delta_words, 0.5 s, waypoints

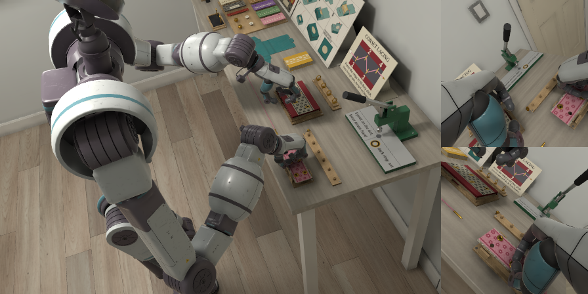R 32 1264 1073, 2 100 1, 87 -2 49, 0, tips 24 48 133, 28 65 135, 9 54 93. L 22 1143 1249, 0 100 0, -100 0 8, 11, tips 24 -36 134, 26 -80 135, 9 -55 92. Base. Camera 1293, -12 72 68, 99 17 0

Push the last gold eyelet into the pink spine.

R down 12 tipaway 0t501504497i501495498m500500495 L right 0 open 1t500500500i500500500m500500500 B500500500
